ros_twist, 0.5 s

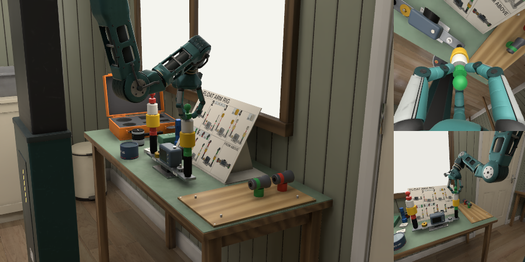R 387 115 250, 0 -1 -100, 8 -100 1, 25, tips 0 -20 151, 19 11 151, -17 10 151. Base. Camera -346 -1297 635, 46 85 -27, 88 -48 0

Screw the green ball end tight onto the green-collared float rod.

twist: {linear: {x: -0.001, y: -0.001, z: -0.001}, angular: {x: 0.00, y: 0.00, z: -1.24}}
gripper: {position: 0.008}
thumb: {thumb_x: 0.000, thumb_y: 0.007, thumb_z: -0.003}
index: {index_x: -0.010, index_y: -0.004, index_z: -0.005}
middle: {middle_x: 0.009, middle_y: -0.006, middle_z: -0.005}
cmd_vel: {linear: {x: 0.000, y: 0.000}, angular: {z: 0.000}}
